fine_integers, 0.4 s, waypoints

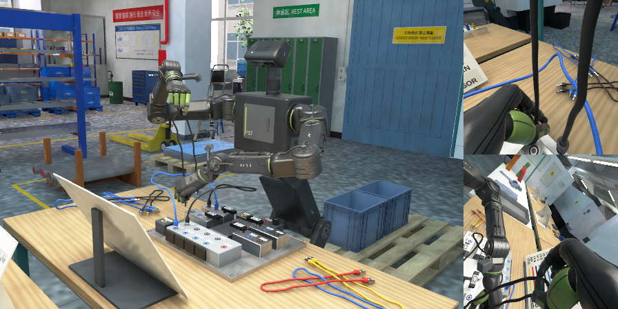R 445 -47 403, 19 26 -95, 33 89 31, 0, tips 17 34 107, 19 50 108, 7 45 63, -10 43 56, -22 42 51. L 439 -45 106, -31 -47 -83, -86 51 2, 0, tips 15 -39 125, 17 -52 126, 6 -44 74, -9 -40 65, -21 -39 59. Base. Camera 1358 1113 612, -69 -69 -23, -71 70 3
44496,-4717,40315,5486,29209,4388,0,1717,3419,10714,1931,4971,10842,653,4461,6268,-1013,4278,5573,-2187,4206,5085,43899,-4536,10606,12842,-22425,3680,0,1475,-3886,12473,1653,-5177,12571,642,-4353,7421,-949,-3995,6536,-2098,-3873,5930,0,0,0

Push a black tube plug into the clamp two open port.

44493,-4729,40331,5487,29212,4391,0,1823,4239,10286,2131,4166,10281,650,4466,6314,-1018,4272,5573,-2130,4146,5147,43642,-4931,10601,12842,-22426,3679,0,1769,-6305,11469,2168,-2717,11453,643,-4358,7061,-949,-3997,6244,-2098,-3874,5737,-4,-7,-4
